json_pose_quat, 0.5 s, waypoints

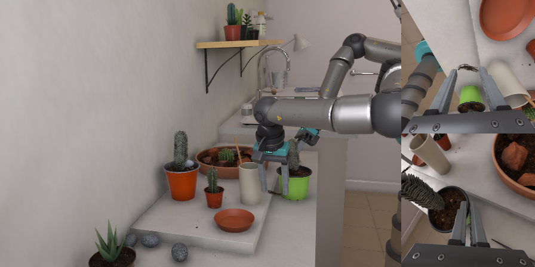R 338 189 60, 9 69 -72, 77 -51 -38, 6. L 218 415 76, 11 -27 -96, 92 39 0, 46. Camera -331 1132 452, 74 -63 -24, -66 -75 -4
{"right": {"position": [0.338, 0.189, 0.060], "rotation": [0.317, -0.844, -0.384, -0.200], "gripper": 0.006}, "left": {"position": [0.218, 0.415, 0.076], "rotation": [0.120, 0.548, 0.824, -0.082], "gripper": 0.046}}

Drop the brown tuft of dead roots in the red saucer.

{"right": {"position": [0.337, 0.189, 0.058], "rotation": [0.314, -0.845, -0.385, -0.196], "gripper": 0.005}, "left": {"position": [0.244, 0.510, 0.049], "rotation": [0.120, 0.473, 0.871, -0.065], "gripper": 0.044}}
